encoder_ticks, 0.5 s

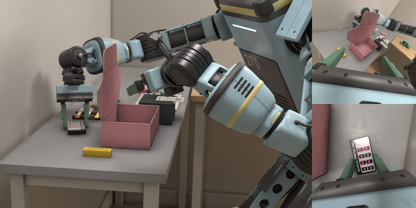R joints 94 29 -67 62 -94 78 -61, 632 -179 798, 0 38 -92, 100 -3 -1, 54. L joints 54 47 -12 116 -73 71 -28, 473 184 997, 17 -91 -37, -94 -27 22, 110. Torso joints 389. Base. Camera 749 1387 1250, -22 -94 -24, -97 23 2
3116,2372,1289,2759,977,2940,1358,54,2661,2582,1916,3366,1212,2853,1729,110,389,0,0,2048

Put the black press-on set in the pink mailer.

3149,2525,1331,2994,979,2975,1641,50,2661,2582,1916,3367,1212,2853,1730,110,389,0,0,2048
